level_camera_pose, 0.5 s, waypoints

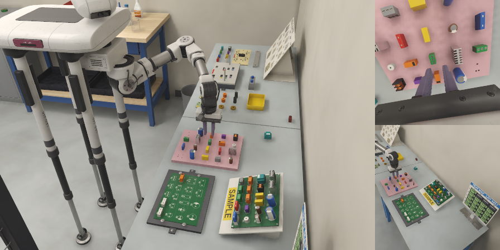R 64 901 1201, 0 100 0, -97 0 24, 23. Base. Camera 952, -2 58 81, 100 4 0
R516725550500600500403500524023 B500500500

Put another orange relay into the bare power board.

R520729558500600500403500524023
